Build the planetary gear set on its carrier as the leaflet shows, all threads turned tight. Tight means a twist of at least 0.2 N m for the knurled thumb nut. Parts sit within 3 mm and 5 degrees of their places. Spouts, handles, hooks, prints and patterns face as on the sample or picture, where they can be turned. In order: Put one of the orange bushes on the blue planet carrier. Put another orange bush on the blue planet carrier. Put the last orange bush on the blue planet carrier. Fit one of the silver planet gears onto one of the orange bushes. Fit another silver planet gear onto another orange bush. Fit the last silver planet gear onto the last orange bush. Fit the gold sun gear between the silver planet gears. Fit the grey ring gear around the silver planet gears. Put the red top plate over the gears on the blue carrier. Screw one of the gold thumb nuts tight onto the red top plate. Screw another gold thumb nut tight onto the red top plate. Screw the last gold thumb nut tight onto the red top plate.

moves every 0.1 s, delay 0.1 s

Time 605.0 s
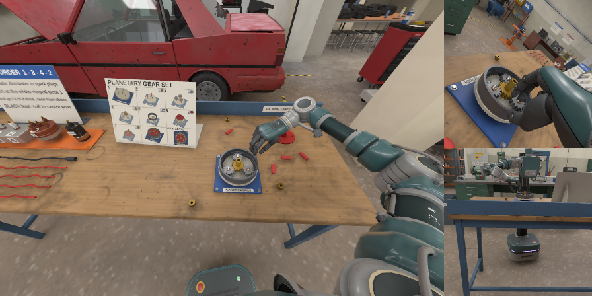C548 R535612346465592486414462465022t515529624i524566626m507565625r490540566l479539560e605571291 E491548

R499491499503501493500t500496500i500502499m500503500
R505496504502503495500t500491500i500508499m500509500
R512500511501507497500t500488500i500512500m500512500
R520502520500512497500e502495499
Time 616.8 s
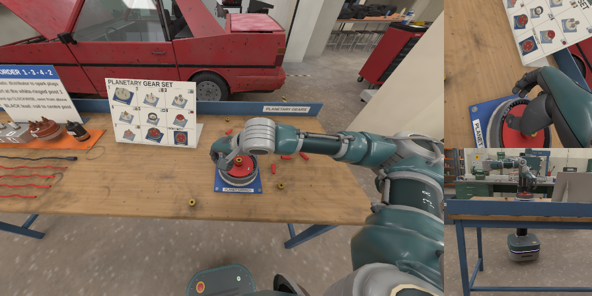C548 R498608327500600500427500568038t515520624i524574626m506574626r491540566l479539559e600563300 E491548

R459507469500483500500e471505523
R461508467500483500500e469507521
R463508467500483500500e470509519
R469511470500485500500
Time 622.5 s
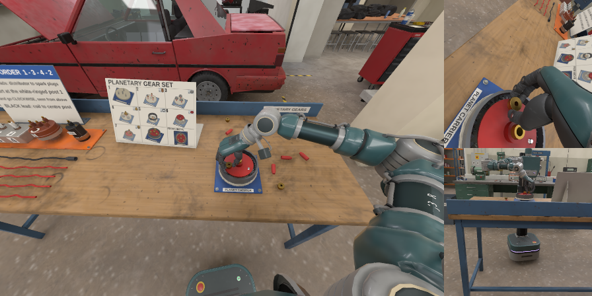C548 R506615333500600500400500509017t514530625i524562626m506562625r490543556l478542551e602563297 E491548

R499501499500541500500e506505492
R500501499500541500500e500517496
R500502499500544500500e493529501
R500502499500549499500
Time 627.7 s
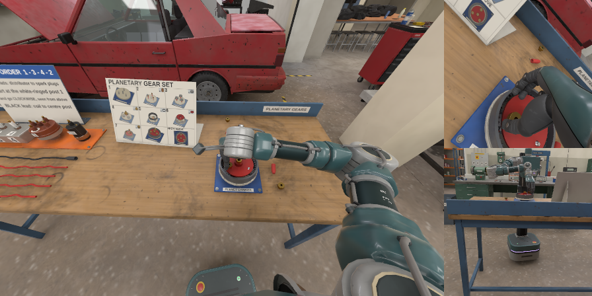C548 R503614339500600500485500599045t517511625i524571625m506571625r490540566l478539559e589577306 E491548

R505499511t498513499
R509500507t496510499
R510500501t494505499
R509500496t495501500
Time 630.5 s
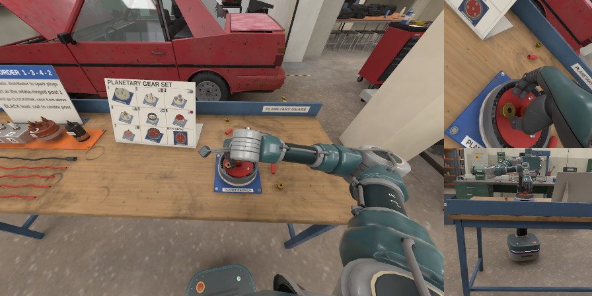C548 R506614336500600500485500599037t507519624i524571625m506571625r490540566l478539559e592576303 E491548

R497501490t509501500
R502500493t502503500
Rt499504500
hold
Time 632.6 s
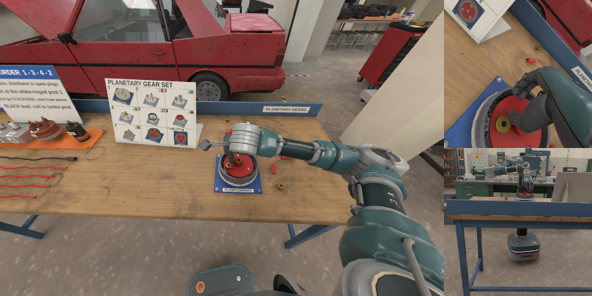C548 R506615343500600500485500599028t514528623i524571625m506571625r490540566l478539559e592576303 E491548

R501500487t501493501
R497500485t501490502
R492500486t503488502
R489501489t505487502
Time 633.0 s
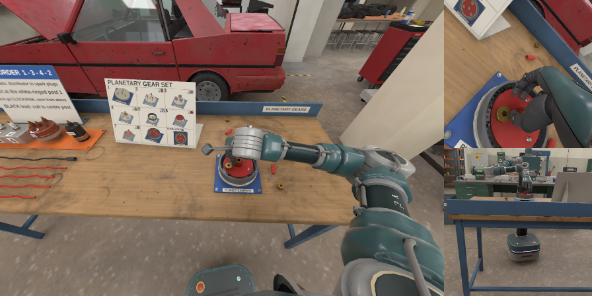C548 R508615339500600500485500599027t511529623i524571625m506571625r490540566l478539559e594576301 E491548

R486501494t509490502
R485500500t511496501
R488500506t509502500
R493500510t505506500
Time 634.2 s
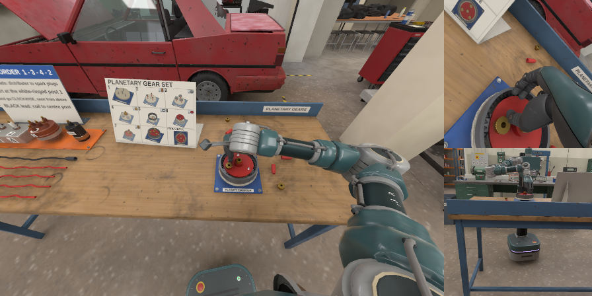C548 R507614342500600500485500599028t515528624i524571625m506571625r490540566l478539559e592575303 E491548

R501500487t498495501
R497500487t500492501
R493500488t502490502
R490501489t504490502
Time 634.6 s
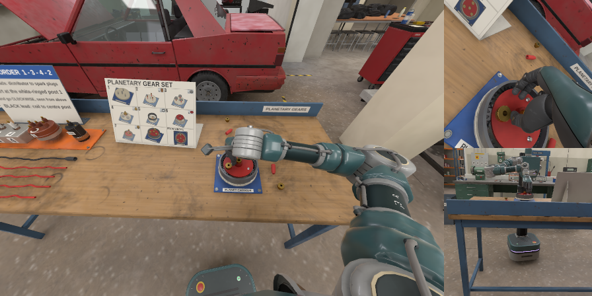C548 R508614338500600500485500599029t509527623i524571625m506571625r490540566l478539559e594576302 E491548

R490501489t508493501
R492501488t510497501
R497500490t508501500
R502500493t502503500
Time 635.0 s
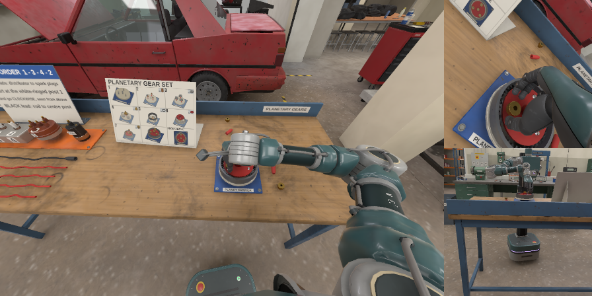C548 R505615334500600500485500599038t516518625i524571625m506571625r490540566l478539559e592577303 E491548

Rt499504500
Rt498504500
hold
hold
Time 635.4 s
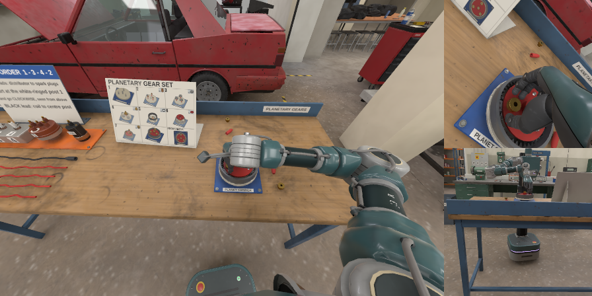C548 R506615333500600500485500599034t516522625i524571625m506571625r490540566l478539559e593577302 E491548

R499499499500488500500t499501500i500499501m500499500
R499499499500474500500
R500499499500462500500i500499500
R500499498500455500500e527482478
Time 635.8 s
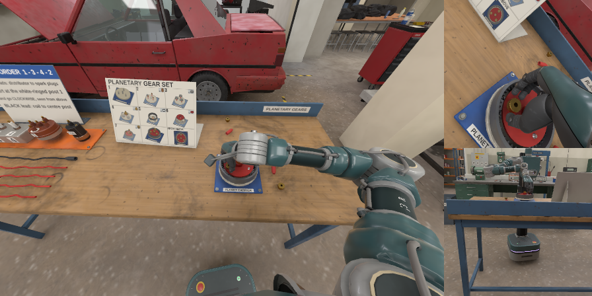C548 R506615333500600500461500592032t515523625i524570626m506570625r490540566l478539559e597575300 E491548

R500498499501453500500
R499497500501454501500e513483490
R499498500500456501500
R499499500500456501500
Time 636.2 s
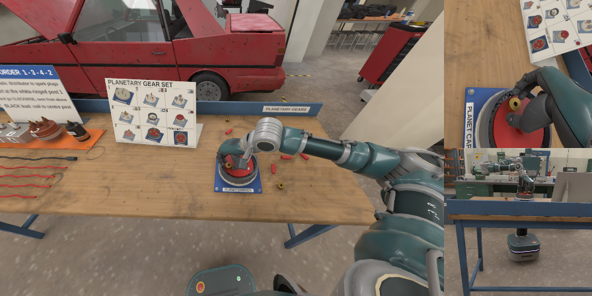C548 R506615333501600500412501548032t515523625i524570625m506570625r490540566l478539559e604569294 E491548

R499501499500455500500
R499501499500452500500
R499500499500454501500t500507500i500495500m501495500
R499500499500461501500
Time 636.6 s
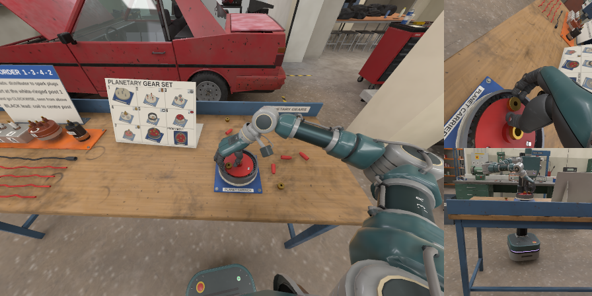C548 R506615333501600500401501483031t516524625i524570625m506570625r490540566l478539559e600569298 E491548

R499500498500472500500t499506500i500495500m500495500
R499499498500484500500t500501500i500495500m500494500
R499499498501499500500t500502499i500497500m500498500e499498501
R499500499501516499500t500508498i500498499m500498499e510496492
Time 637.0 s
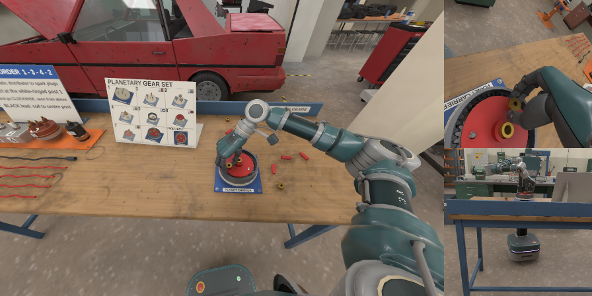C548 R506615333500600500413499451021t515528625i524564626m507563626r490540566l478539559e594571303 E491548

R500500499500531499500t501515496i499497499m499497498r500500497l501500498
R500500499500542500500t501517495i499495498m499494497
R499500499500547500500t502516495i499494498r500500497l501500497
R499499499500547500500t502515496i499492498r500500497
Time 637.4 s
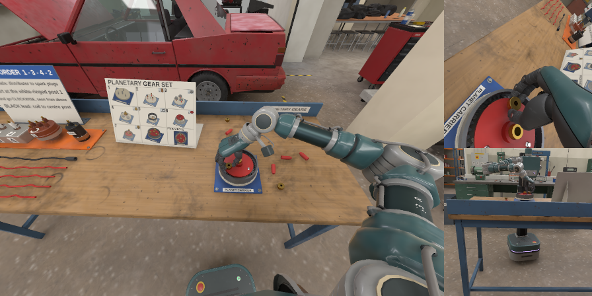C548 R506616333501600500401501489018t515530624i524564625m506563625r490540564l479539558e600569298 E491548

R498499499500545501500m500493497l501500498
R498500499500545500500r500500497l500500498e503517492
R499500499500546500500e494527498
R499500500500549500500i499494498m500494498r500501497l500500498
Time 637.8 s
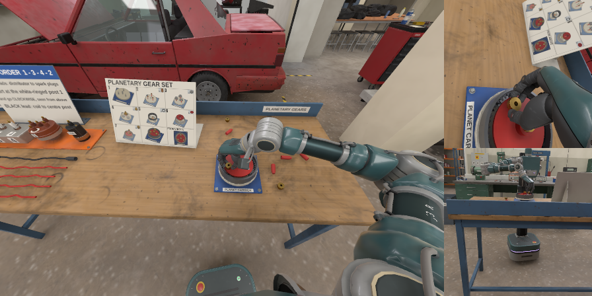C548 R506615333500600500420501559018t514530625i524563625m506563625r490540560l479540555e604571293 E491548

R499500500501550500500
R499500500501544499500r500501498l500501498
R499499500500535499500t502513496i499495498m500495498
R499499500500520499500t501505499i500498500m500498500l501500500
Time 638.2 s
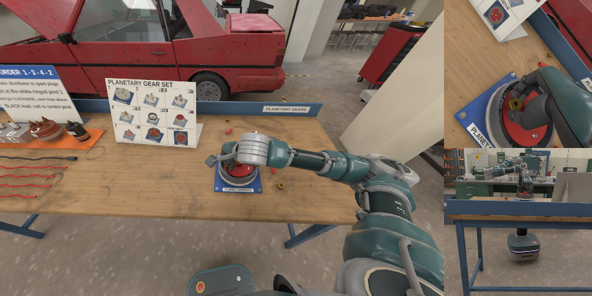C548 R506615333500600500473499596018t514530625i524563625m506563625r490541558l478540552e596580298 E491548

R499499500500504499500t501500500i500501500m500501500r500500501l500499501
R500500499500489499500t501500500i500502500
R500500499500479499500t501499500i500503500m500502500
R500500499499467499500t500499500i500503500m500503500e525484483
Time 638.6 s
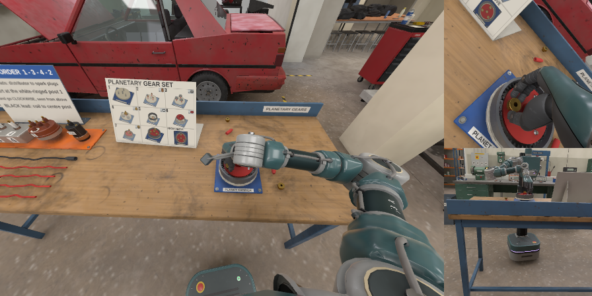C548 R506615333500600501472499596022t514527625i524564625m506564625r490541558l478539553e594581300 E491548

R499499499499456500500t500495499i500505500m500505500r500500501l501500501
R500498499500452500500t500495499m500505500r500500502l501500503
R500497499500453501500i500503500l501500503e513484490
R499498499500454501500t501499500r500500502l500500503
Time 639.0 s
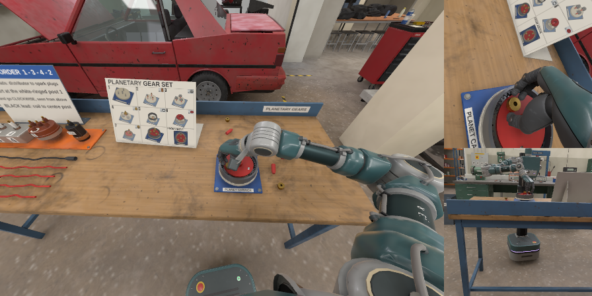C548 R506615333501600500422501562031t514523624i524569625m506569625r490541560l479539555e603574293 E491548

R499499500500454501500t501501500r500500502l500500504
R498501499500453500500r500500502l500500502
R499501499500452500500r500500502l500500502
R499501499500454501500t500505500i500495500m500495500r500500504e479504520
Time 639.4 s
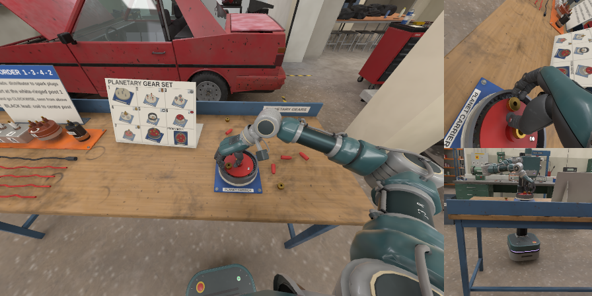C548 R506615333501600500400501508032t515523624i524570625m506570625r490541562l479539558e602572295 E491548

R499500499500461501500t500510500i500490500
R499500499500473500500t499506500i500496500m500495500
R499500498500486500500t500498500i499495500m500495500
R499500498501501500500t499500500i499499500m500498500
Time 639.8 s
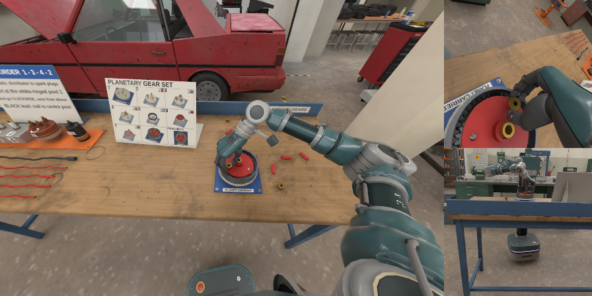C548 R506615333500600500411500454021t515528625i524564626m506565625r490541566l478539559e594574302 E491548

R499500499501517499500t500507498i499497499m500499499r500500499
R500500499500532499500t501514497i499496499m500497498r500500497l501500497
R500500499500543500500t502516496i499493498m500495498
R499499499500547500500m500495498r500500497
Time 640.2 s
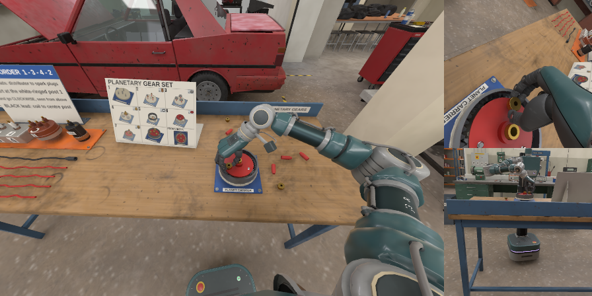C548 R506616333501600500402501481019t514530624i524564626m506563625r490541564l479539558e597574299 E491548

R499499499500547500500i499491498m500494498r500500497l501500498
R499500499500546500500l501500498
R499500499500545500500r500500497l500500498
R499500499500546500500l500500498
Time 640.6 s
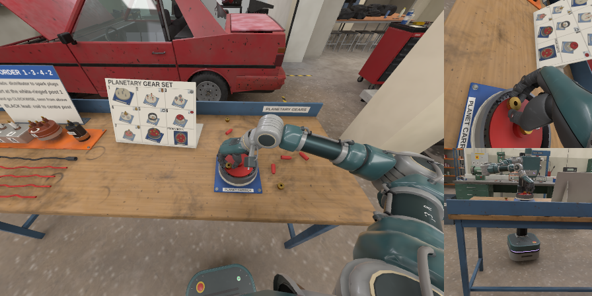C548 R506615333501600500408501540018t514530624i524563626m506563625r491540561l479539555e604572293 E491548

R498500499500549500500r499500497l500500498
R498500499501550500500
R499499500501543500500t504514496r500501498l500501498
R499499500500534500500
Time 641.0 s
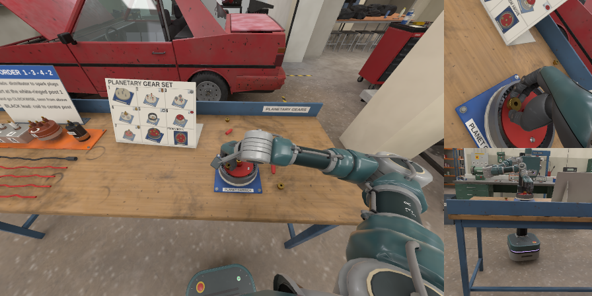C548 R506615333500600500462500593018t513530624i524562626m506563625r490540558l479539553e599576297 E491548

R499499500500520499500
Rt506514496i498494498r499501499l500501499
hold
Rt508515496r500501499
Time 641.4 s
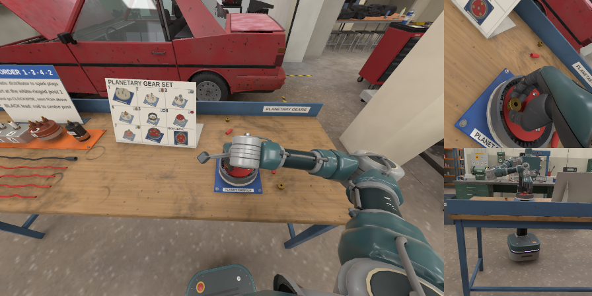C548 R506615333500600500485500599018t512530624i524562626m506563625r490542557l478541551e592580302 E491548

R499499500500500500500t506511497i499495498m500496498
R499499500500498500500t501504499i500498499m500499499
R499499499500495500500t499500500i500501500m500501500r500499500
R499499499500487500500t499499500m500502500
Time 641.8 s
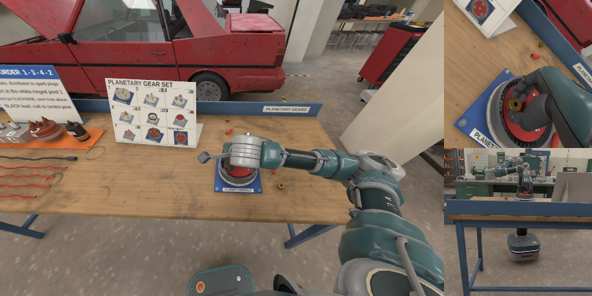C548 R506615333500600500484500599019t513529624i524562625m506563625r490542556l478541551e592580302 E491548

R499500499500478500500t500499500i500502500m500502500
R500500499500466499500t500499499i500503500m500503500
R500499499500456499500t500496499i500507500m500506500r500500502l500499501
R500499499500452500500t501496500l500499503
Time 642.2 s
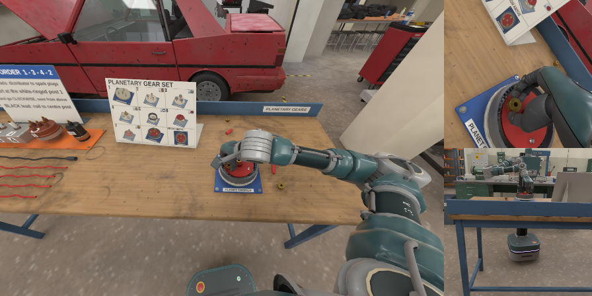C548 R506615333501600500447500585025t513526624i524566625m506566625r490541556l478541551e599577297 E491548

R499500499500453501500t502502501i500497500m500499501r500499509l501498509e515481490
R499499499500459501500t502505501m500496501
R499499500500467501500t502506500i500494500m500495500
R498499499500478501500t501506500m500494500l500500501
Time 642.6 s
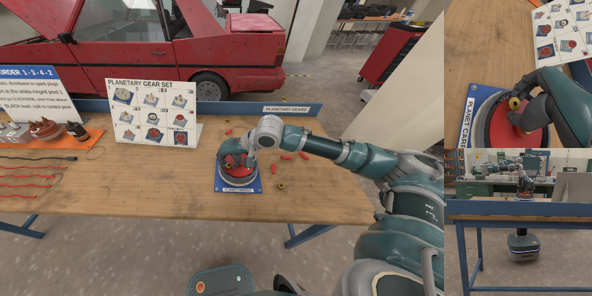C548 R506615333501600501407500537024t514527625i524565626m506566626r490540565l479539559e604570293 E491548

R499499499500489501500t500501500i500500499m500495500
R499500498500496500500m500495500
Rt500506498i499497499m500498499
R499500499500510500500t501520494i498490498m499492496r500500498l500501498
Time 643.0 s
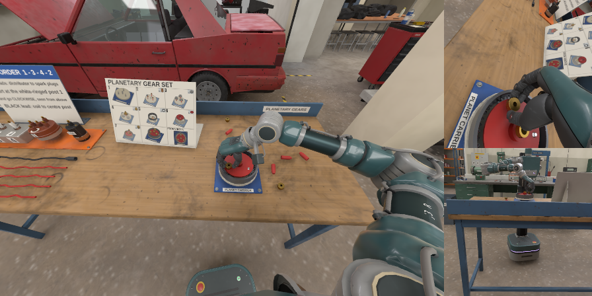C548 R506615333500600501402500522021t515527625i524564625m506562626r490540566l479539560e604570294 E491548

R500500499500523500500t502525492i498488497m499490495r500500497l501500497
R500500498500534500500t503526491l501500497
R499500499500540499500t505526491i498488496m500488495r500500497l501501497
R499500500500545500500t507528490i498487496m500486494r500500497l501500497
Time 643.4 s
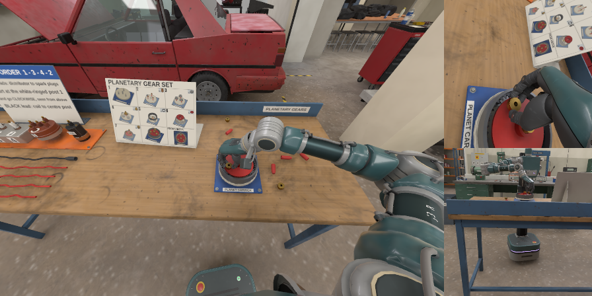C548 R506615333500600500417500555017t512530624i524562625m506562625r490540563l479539557e605571293 E491548

R499500500500549500500t508529489i498486495m499485493r500500497l500500498
R500500500500547500500t510533486i497485494m499483492r500500497l500500498
R499500500500540500500t511534485i496484494l500500498
R498499498500527500500t513534485i496483494r499501498l500501498
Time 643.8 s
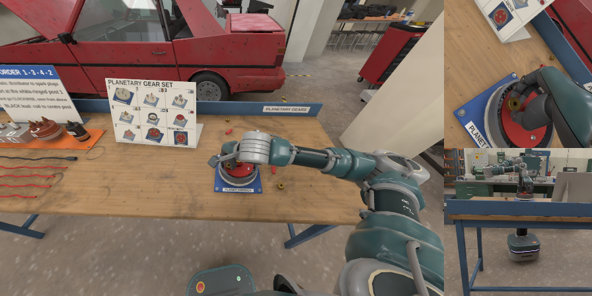C548 R506615333500600500468500595014t508531624i525561625m506560625r491540559l479540553e598576298 E491548

R498499498500513500500t516534485
Rt518534485i497483493r500501499l500501499
hold
Rt517532485i496481492r500501499l500501499
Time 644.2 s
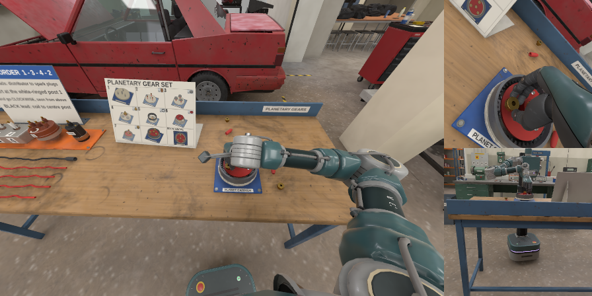C548 R507615333500600501486499599012t509533623i525562625m507558624r490541557l479541552e592579301 E491548

Rt508517495i497490497m499494498
Rt499500500i499500500m500501500r500499500l500500501
Rt499499500i500501500r500499501l500499501
R496499498t500499500i500501500m501502500
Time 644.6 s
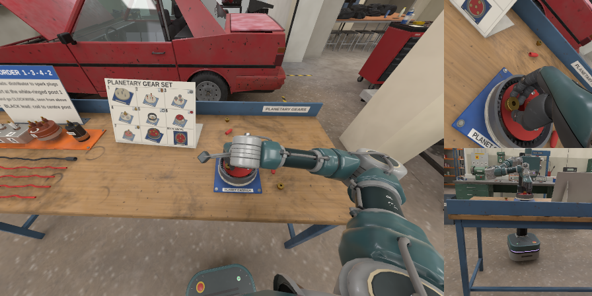C548 R506615333500600501486499599015t507531624i525563626m506559624r490541557l478541552e592579302 E491548

Rt502499500i500502500m500502500
Rt502498500i500502500m500503500
Rt505492500i500507500m500510500r500500502l501499502
Rt507491500i499506500m500512500r500501504l501498503
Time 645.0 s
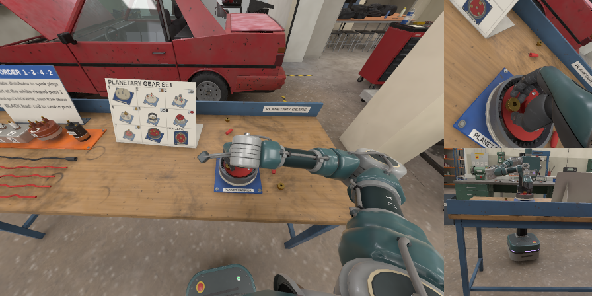C548 R506615333500600500486499599021t508528624i525566626m507563625r490541558l478540552e592579302 E491548

Rt506494500m500508500r500500504l501499505
Rt503499501m500502501
Rr500500502l500500503
R499499499r500500502
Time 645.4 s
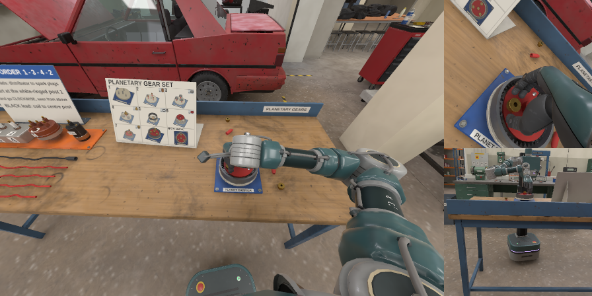C548 R506615333500600500485500599035t514521624i524571626m507572625r490541562l479539557e593579302 E491548

R499494499t501499500i500502500m500501500l500500502
R499488499r500500502
R501481499t500498500i500502500m500502500r500500502
R504475501500498500500
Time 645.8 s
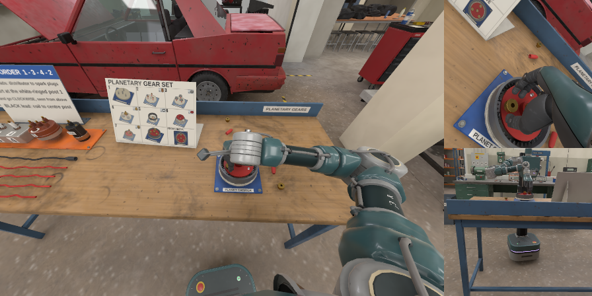C548 R506612333500600500485500599037t515521625i524573626m507573625r490541565l479539559e592578302 E491548

R512477504500495499500t500499500
R521486507500492500500
R523494508500492500500
R519498506500493500500
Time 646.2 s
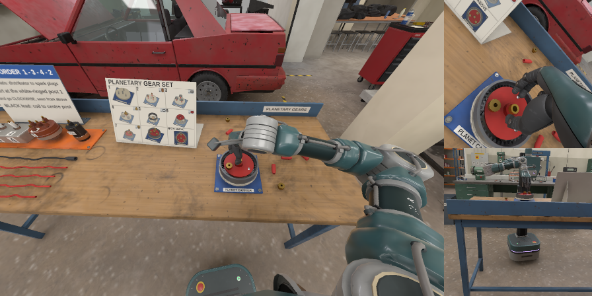C548 R513604336500600500477500597039t515520625i524573626m507574625r490541565l479539560e598573299 E491548

R510499504501495500500
R504499502
hold
hold
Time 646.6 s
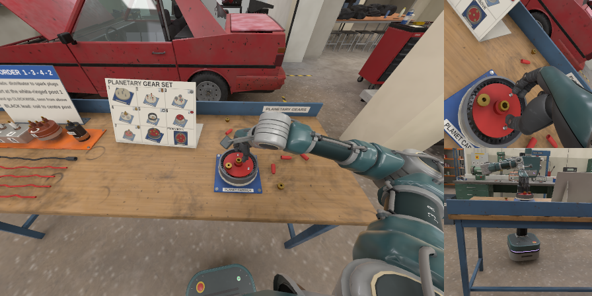C548 R517604338500600501472499596039t515520625i524573626m507574625r490541565l479539560e604571294 E491548

R499500498
hold
hold
R498501498
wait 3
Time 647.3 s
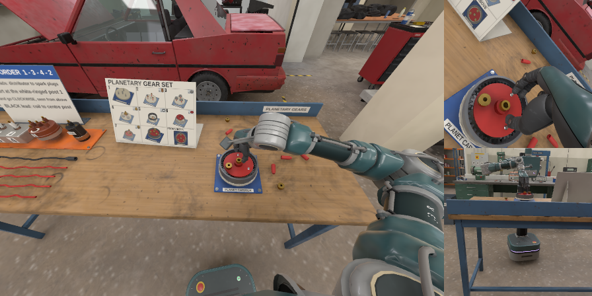C548 R517604337500600501472499596039t515520625i524573626m507574625r490541565l479539560e604571294 E491548

B500502500
B503507500
B507514500
B511521500
B514528501
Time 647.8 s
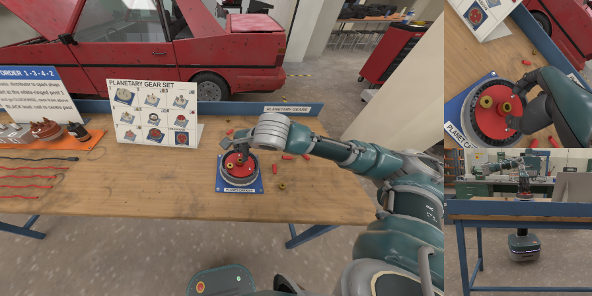C548 R516604337500600501472499596039t515520625i524573626m507574625r490541565l479539560e603571294 E491548

B517535501
B520541501
B523546500
B525551500
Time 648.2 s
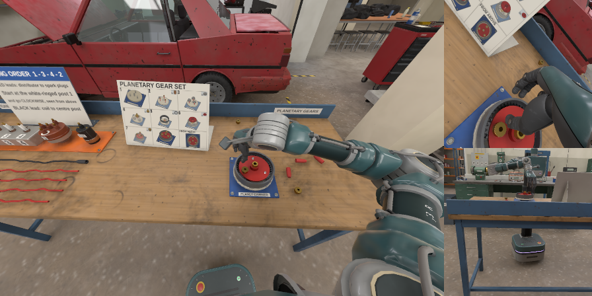C548 R516604337500600501472499596039t515520625i524573626m507574625r490541565l479539560e600571295 E491548

B528555501
B529559501
B531561501
B532563501
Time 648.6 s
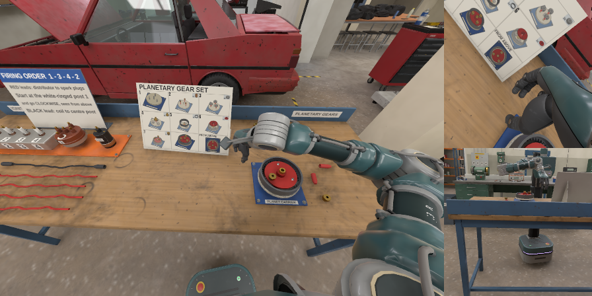C548 R516604337500600501472499596039t515520625i524573626m507574625r490541565l479539560e603571294 E491548

B532564501
B532565501
B532565501
B532564501
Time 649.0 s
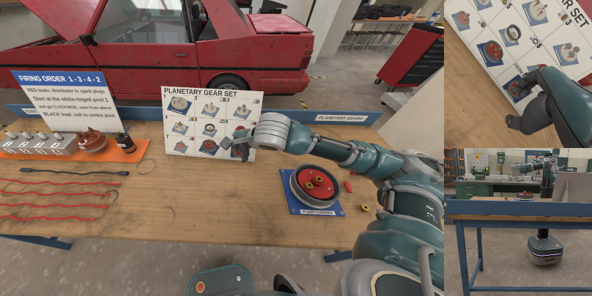C548 R517604337500600501472499596039t515520625i524573626m507574625r490541565l479539560e600571295 E491548

B531561501
B529558500
B527554500
B525550500
